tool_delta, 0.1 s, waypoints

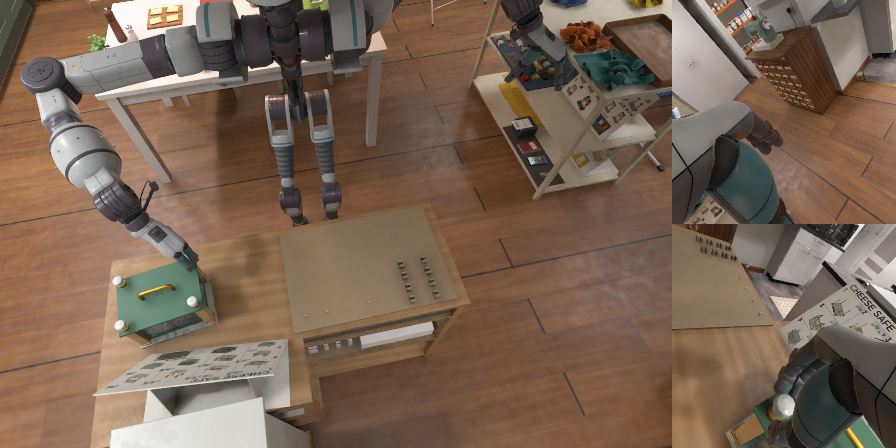R -498 1024 511, -1 100 -1, 79 0 -62, 33, tips 21 31 153, 34 84 154, 9 85 154. L 573 801 979, 1 100 0, -96 1 27, 119, tips 22 14 152, 30 -130 154, 6 -130 154. Base. Camera 1210, -3 86 52, 100 4 0

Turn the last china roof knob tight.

R500501501500501483501t500499500i500500500m500501500 L500501500500501500500 B500500500
